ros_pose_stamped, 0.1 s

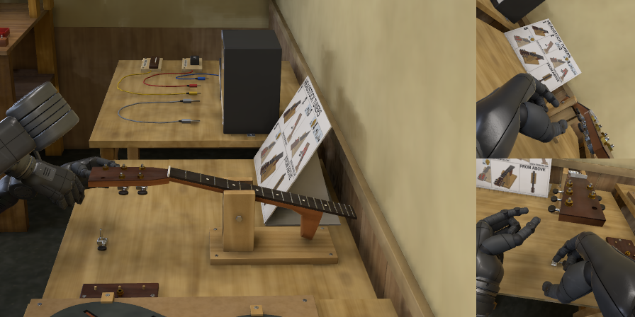R 379 90 117, 22 44 -87, 90 -43 0, 23, tips 15 21 124, 15 75 125, 7 44 74, -10 41 66, -22 39 59. L 487 134 153, 58 -81 14, -81 -58 0, 14, tips 15 -27 124, 15 -67 126, 7 -44 74, -10 -40 66, -21 -39 60. Base. Camera 295 -1468 865, 28 88 -39, 96 -30 2
right_pose: {position: {x: 0.3786, y: 0.0896, z: 0.1173}, orientation: {x: -0.818, y: -0.515, z: -0.217, w: 0.135}}
right_gripper: {position: 0.0235}
right_thumb: {thumb_x: 0.0154, thumb_y: 0.0207, thumb_z: 0.1243}
right_index: {index_x: 0.0153, index_y: 0.0745, index_z: 0.1253}
right_middle: {middle_x: 0.0066, middle_y: 0.0439, middle_z: 0.0736}
right_ring: {ring_x: -0.0100, ring_y: 0.0406, ring_z: 0.0659}
right_little: {little_x: -0.0215, little_y: 0.0392, little_z: 0.0593}
left_pose: {position: {x: 0.4865, y: 0.1336, z: 0.1530}, orientation: {x: 0.584, y: -0.302, z: 0.670, w: 0.344}}
left_gripper: {position: 0.0137}
left_thumb: {thumb_x: 0.0151, thumb_y: -0.0266, thumb_z: 0.1244}
left_index: {index_x: 0.0150, index_y: -0.0670, index_z: 0.1258}
left_middle: {middle_x: 0.0065, middle_y: -0.0436, middle_z: 0.0742}
left_ring: {ring_x: -0.0098, ring_y: -0.0403, ring_z: 0.0663}
left_little: {little_x: -0.0214, little_y: -0.0391, little_z: 0.0601}
base: {forward: 0.0000, left: 0.0000, turn_left: 0.000}

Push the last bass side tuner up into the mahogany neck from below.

right_pose: {position: {x: 0.4138, y: 0.0743, z: 0.0662}, orientation: {x: -0.792, y: -0.517, z: -0.271, w: 0.178}}
right_gripper: {position: 0.0188}
right_thumb: {thumb_x: 0.0154, thumb_y: 0.0254, thumb_z: 0.1234}
right_index: {index_x: 0.0158, index_y: 0.0688, index_z: 0.1244}
right_middle: {middle_x: 0.0060, middle_y: 0.0439, middle_z: 0.0728}
right_ring: {ring_x: -0.0100, ring_y: 0.0406, ring_z: 0.0646}
right_little: {little_x: -0.0210, little_y: 0.0395, little_z: 0.0585}
left_pose: {position: {x: 0.4879, y: 0.1328, z: 0.1527}, orientation: {x: 0.584, y: -0.302, z: 0.670, w: 0.344}}
left_gripper: {position: 0.0134}
left_thumb: {thumb_x: 0.0145, thumb_y: -0.0268, thumb_z: 0.1249}
left_index: {index_x: 0.0149, index_y: -0.0668, index_z: 0.1258}
left_middle: {middle_x: 0.0057, middle_y: -0.0437, middle_z: 0.0734}
left_little: {little_x: -0.0212, little_y: -0.0391, little_z: 0.0602}
base: {forward: -0.0001, left: 0.0000, turn_left: 0.000}
